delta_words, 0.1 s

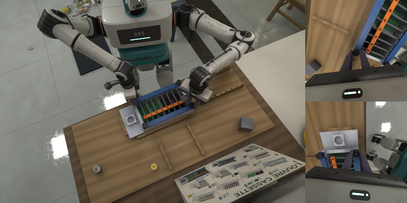R -160 909 461, 0 100 0, -19 0 98, 26. L 133 910 425, 0 100 1, -82 -1 57, 25. Base. Camera 1006, -6 89 44, 100 7 0

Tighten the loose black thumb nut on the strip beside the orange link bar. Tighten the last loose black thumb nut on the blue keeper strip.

R away 1 tipaway 0 open 15 L tipaway 0 open 15 B500500500
